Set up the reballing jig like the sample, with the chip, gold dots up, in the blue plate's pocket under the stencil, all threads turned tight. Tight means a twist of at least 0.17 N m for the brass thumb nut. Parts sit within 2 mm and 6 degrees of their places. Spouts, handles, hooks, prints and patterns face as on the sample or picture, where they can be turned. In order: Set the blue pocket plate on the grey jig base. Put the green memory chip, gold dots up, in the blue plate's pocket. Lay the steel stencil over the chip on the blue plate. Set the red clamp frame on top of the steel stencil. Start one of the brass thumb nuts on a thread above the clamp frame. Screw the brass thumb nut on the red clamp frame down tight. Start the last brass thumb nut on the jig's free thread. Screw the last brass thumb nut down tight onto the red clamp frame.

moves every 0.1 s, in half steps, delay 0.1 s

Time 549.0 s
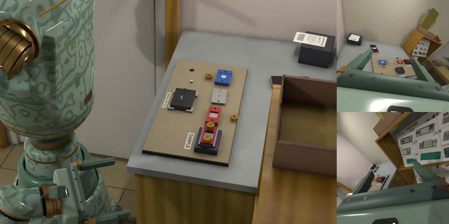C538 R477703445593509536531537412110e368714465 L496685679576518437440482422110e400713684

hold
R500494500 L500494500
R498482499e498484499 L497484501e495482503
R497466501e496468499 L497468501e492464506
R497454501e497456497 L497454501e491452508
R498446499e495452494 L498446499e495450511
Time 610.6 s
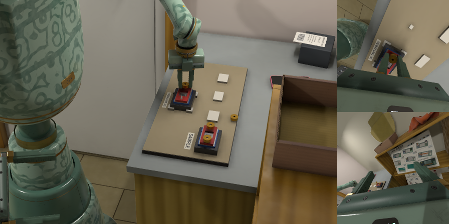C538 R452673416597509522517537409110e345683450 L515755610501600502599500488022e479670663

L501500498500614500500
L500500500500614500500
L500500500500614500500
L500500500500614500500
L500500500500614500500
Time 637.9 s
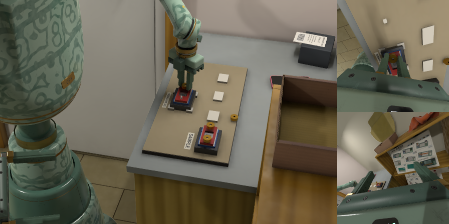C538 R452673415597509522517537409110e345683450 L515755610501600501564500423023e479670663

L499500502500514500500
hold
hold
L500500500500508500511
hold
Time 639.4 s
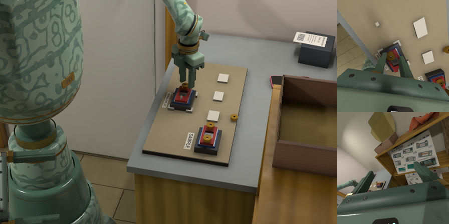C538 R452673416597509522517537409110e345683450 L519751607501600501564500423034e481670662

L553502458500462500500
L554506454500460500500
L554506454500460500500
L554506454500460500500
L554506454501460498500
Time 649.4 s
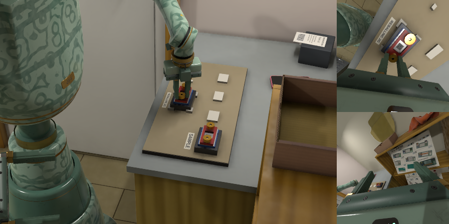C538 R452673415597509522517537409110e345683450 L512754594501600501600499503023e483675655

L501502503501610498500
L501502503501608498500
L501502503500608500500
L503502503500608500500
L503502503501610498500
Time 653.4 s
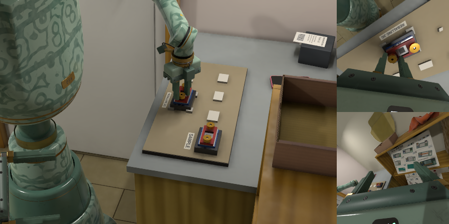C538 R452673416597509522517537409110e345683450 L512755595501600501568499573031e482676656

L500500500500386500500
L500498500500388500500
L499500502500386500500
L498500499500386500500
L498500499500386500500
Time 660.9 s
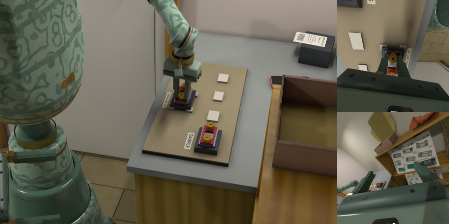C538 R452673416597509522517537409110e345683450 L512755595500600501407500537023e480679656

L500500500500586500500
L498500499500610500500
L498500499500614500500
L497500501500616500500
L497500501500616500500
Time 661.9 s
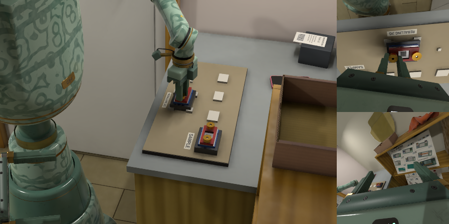C538 R452673415597509522517537409110e345683450 L512755594501600501567498574023e482677655

L498500506500614500500
L498500506500614500500
L498500506500614500500
L500500506500614500500
L500500506500614500500
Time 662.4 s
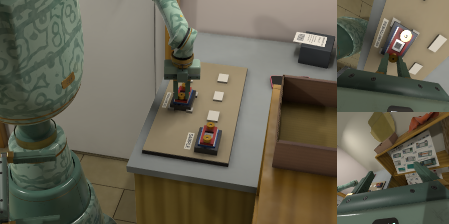C538 R452673415597509522517537409110e345683450 L512755594501600501598499481023e483675655

L500500506500614500500
L503500505500614500500
L503500505500614500500
L503500505500616500500
L503500505500616500500
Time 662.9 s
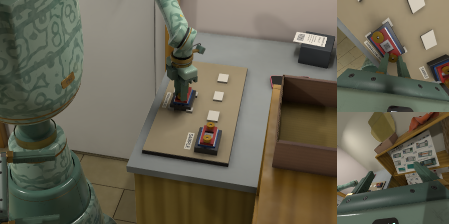C538 R452673415597509522517537409110e345683450 L512755595501600501524500403023e484674655

L503500503500614500500
L503500503500614500500
L503500503500614500500
L504500501500614500500
L504500501500614500500
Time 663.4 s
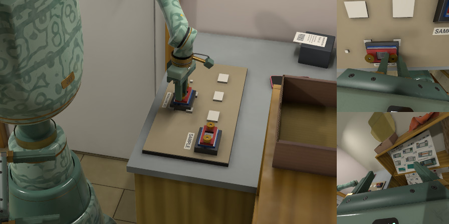C538 R452673416597509522517537409110e345683450 L512755595500600501430501429023e485673656

L502500501500614500500
L502500501500608500500
L502500501500570500500
hold
L500498500500504500500
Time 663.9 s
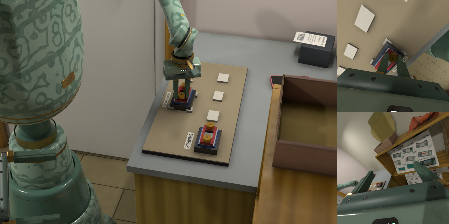C538 R452673416597509522517537409110e345683450 L512755595500600501401500483023e486672655

hold
L500498500500500500510
L500498500500498500508
L500498500500488500500
L499500502500450500500
L499500502500412500500
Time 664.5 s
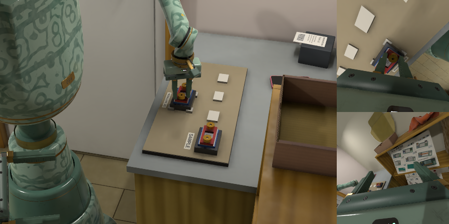C538 R452673415597509522517537409110e345683450 L512755595500600501403501476031e486672655

L500500500500392500500
L500500500500386500500
L500500500500386500500
L500500500500386500500
L500500500500386500500
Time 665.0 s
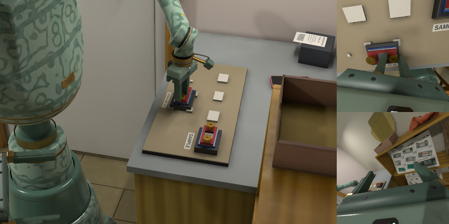C538 R452673415597509522517537409110e345683450 L512755595501600500465501406031e485673656

L499500502500386500500
L500498500500386500500
L498498499500386500500
L498500499500386500500
L500500500500386500500
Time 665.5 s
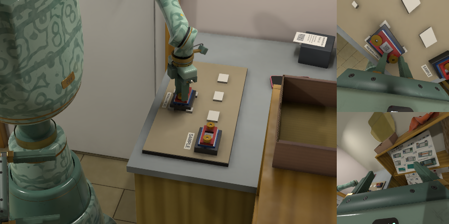C538 R452673416597509522517537409110e345683450 L512755595501600501562500421031e484674656

L500500500500386500500
L500500500499386502500
L500500500499388502500
L499500502500388500500
L498500499500386500500
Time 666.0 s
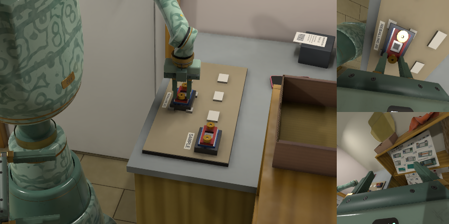C538 R452673416597509522517537409110e345683450 L512755595501600501599499511031e483676656

L498498499500386500500
L500498500500386500500
L499500502500386500500
L500500500500386500500
L500500500499386502500
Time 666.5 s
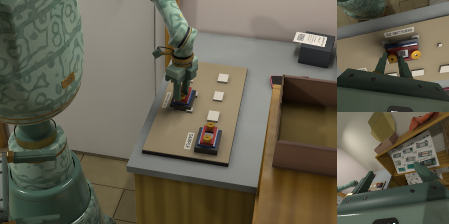C538 R452673416597509522517537409110e345683450 L512755595501600501543498590031e481677656

L500500500499386502500
L499500502500386500500
L498498499500386500500
L498498499500386500500
L500500500500386500500
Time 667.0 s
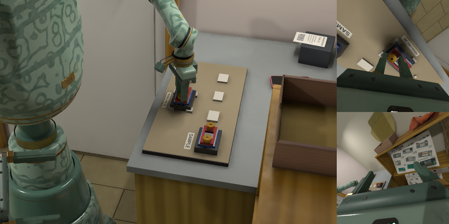C538 R452673416597509522517537409110e345683450 L512755595500600501445499583031e480679656

L500500500500394500483
L500500500500430500500
L500500500500476500500
L497500501500538500500
L497500501500586500500
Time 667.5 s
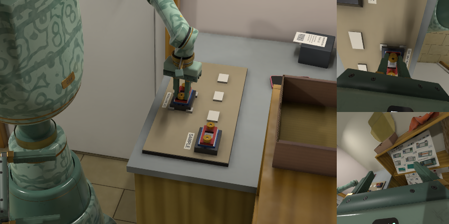C538 R452673416597509522517537409110e345683450 L512755595500600501408500539023e480679655

L497500501500610500500
L497500501500616500500
L497500501500618500500
L497500503500618500500
L497500503500616500500
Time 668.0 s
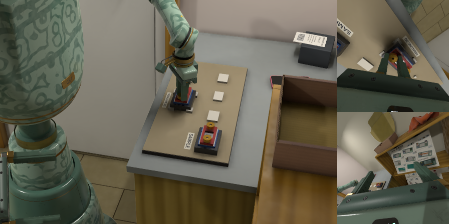C538 R452673415597509522517537409110e345683450 L512755595500600501481499598023e481678655

L497500503500616500500
L496500505498616499500
L496500505498616499500
L496500505500618500500
L498500506500618500500
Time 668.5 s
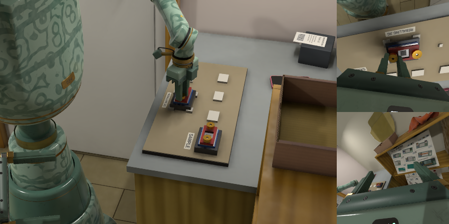C538 R452674415597509522517537409110e345683450 L512755594501600501574499567023e482677655

L498500506500616500500
L498500508500616500500
L500500508500616500500
L500500508500616500500
L500500506500616500500
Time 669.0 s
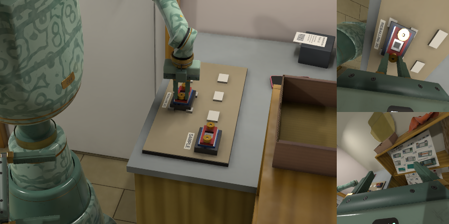C538 R452673415597509522517537409110e345683450 L512755594501600501596499471023e483675656

L502500507500616500500
L502500507500616500500
L502500507500616500500
L503500505500616500500
L503500505500616500500
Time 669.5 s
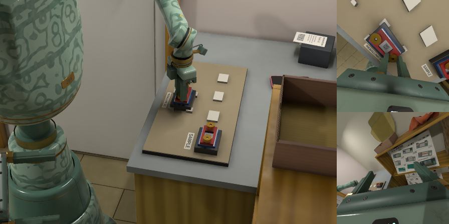C538 R452673415597509522517537409110e345683450 L512755595501600501515500401023e484674656

L503500505500616500500
L503500503500616500500
L503500503500616500500
L501500503500616500500
L501500503500616500500
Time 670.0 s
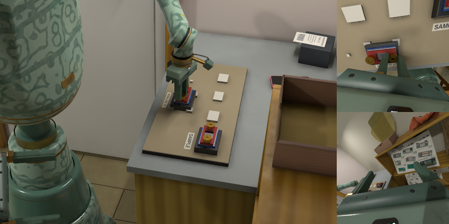C538 R452673416597509522517537409110e345683450 L512755595500600501430501428023e485672656

L501500503500608500500
L500500500500570500500
L500500500
L500500500500504500500
hold
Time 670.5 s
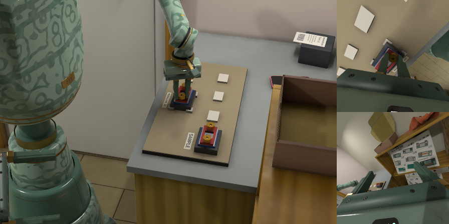C538 R452673416597509522517537409110e345683450 L512755595500600501402500483023e486672655

L500500500500500500510
L500500500500498500508
L499500502500488500500
L499500502500452500500
L500498500500412500500
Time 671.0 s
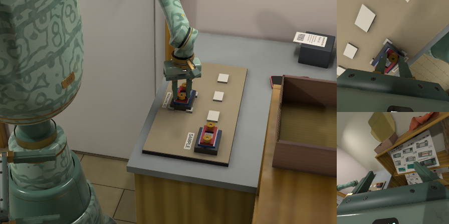C538 R452673416597509522517537409110e345683450 L512755595500600501405500469031e486672656

L500498500500390500500
L500500500500386500500
L500500500500386500500
L500500500500386500500
L497500501500386500500
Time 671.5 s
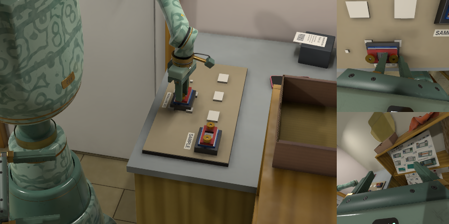C538 R452673416597509522517537409110e345683450 L512755595501600500475500403031e485673656

L497500501500386500500
L500498500500386500500
L500500500500388500500
L500500500500388500500
L500500500500386500500
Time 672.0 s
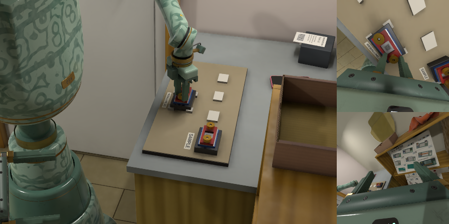C538 R452673416597509522517537409110e345683450 L512755595501600501576499435031e483674656

L500498500499386502500
L500500500499386502500
L500500500500386500500
L498500499502386501500
L500498500500386500500
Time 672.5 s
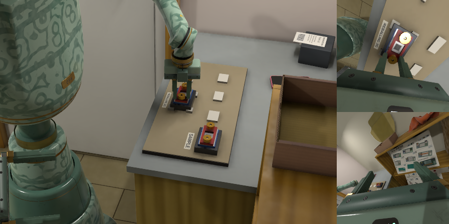C538 R452673416597509522517537409110e345683450 L512755595501600501595499531031e482676656

L500498500500386500500
L499500502500386500500
L500500500500386500500
L500500500500386500500
L498500499500386500500
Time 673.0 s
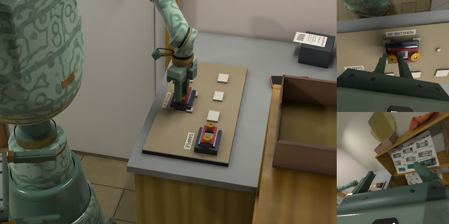C538 R452673416597509522517537409110e345683450 L512755595501600501523498597031e481677656

L500500500500386500500
L500498500500386500500
L500498500500386500500
L498500499498388499500
L497500501498388499500
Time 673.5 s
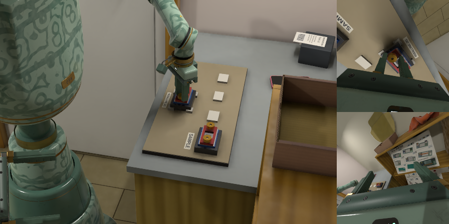C538 R452673415597509522517537409110e345683450 L512755595501600501437499578031e480679656

L499498502500394500482
L500500500500428500500
L497502501500476500500
L497500501500538500500
L497500501500586500500
